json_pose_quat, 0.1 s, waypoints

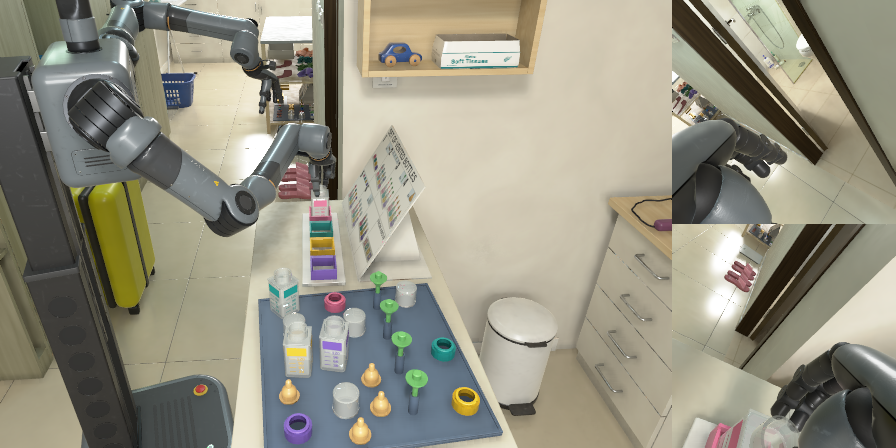R 577 95 963, 1 2 -100, 51 86 2, 36, tips 17 19 124, 26 71 125, 6 71 125, -13 42 57. L 518 424 1118, 0 0 -100, -64 -77 0, 96, tips 17 13 122, 29 -106 123, 6 -107 125, -18 -107 121. Camera 168 -1184 1627, 29 81 -51, 94 -34 0
{"right": {"position": [0.577, 0.095, 0.963], "rotation": [0.000, 0.266, 0.964, 0.011], "gripper": 0.036, "thumb": [0.017, 0.019, 0.124], "index": [0.026, 0.071, 0.125], "middle": [0.006, 0.071, 0.125], "ring": [-0.013, 0.042, 0.057]}, "left": {"position": [0.518, 0.424, 1.118], "rotation": [0.000, -0.940, 0.342, -0.002], "gripper": 0.096, "thumb": [0.017, 0.013, 0.122], "index": [0.029, -0.106, 0.123], "middle": [0.006, -0.107, 0.125], "ring": [-0.018, -0.107, 0.121]}}

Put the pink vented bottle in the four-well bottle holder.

{"right": {"position": [0.577, 0.095, 0.973], "rotation": [0.001, 0.268, 0.964, 0.010], "gripper": 0.049, "thumb": [0.017, 0.011, 0.124], "index": [0.027, 0.081, 0.125], "middle": [0.006, 0.080, 0.125], "ring": [-0.013, 0.041, 0.061]}, "left": {"position": [0.518, 0.424, 1.119], "rotation": [0.002, -0.937, 0.348, -0.002]}}
